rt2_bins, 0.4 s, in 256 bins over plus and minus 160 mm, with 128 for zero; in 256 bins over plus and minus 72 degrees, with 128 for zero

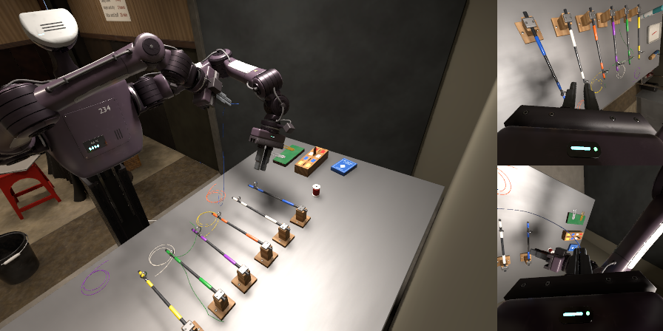R 412 310 1231, 2 70 -71, -39 66 64, 1. L 534 312 1029, 6 -54 -84, -35 -80 49, 14. Base. Camera 1033 -231 1545, -59 58 -57, 74 67 -9

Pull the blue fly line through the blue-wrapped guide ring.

0 130 136 51 125 133 119 244 133 151 107 123 140 143 223 128 128 128
